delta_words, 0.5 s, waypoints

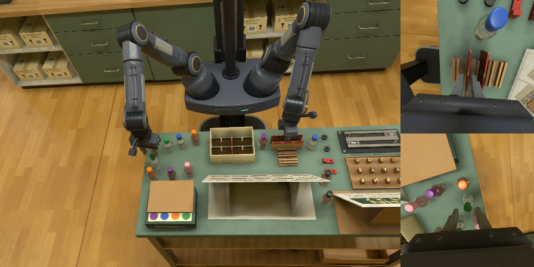R -321 1123 669, 0 100 0, -98 0 22, 40. L 256 1194 754, 0 100 0, -2 0 -100, 17. Base. Camera 1255, -8 83 55, 99 10 0

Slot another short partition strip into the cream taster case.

R right 0 L up 1 tipaway 0 close 17
